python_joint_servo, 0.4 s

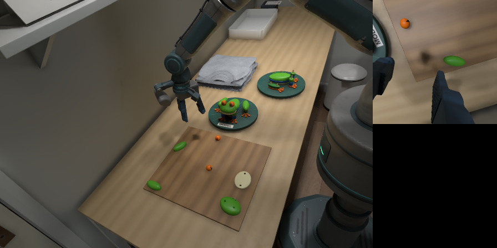R joints -2 48 86 5 42 40, 672 32 132, 6 6 -100, 67 74 8, 64. Torso joints 268. Base. Camera 302 673 748, 38 -65 -66, -92 -35 -18
arm.servo_j([-0.026, 0.840, 1.505, 0.090, 0.738, 0.695])
arm.gripper.move(0.064)
torso.move(0.268)
base.move(0.000, 0.000, 0.000)

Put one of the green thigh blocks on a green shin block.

arm.servo_j([-0.132, 1.017, 1.280, 0.096, 0.781, 0.695])
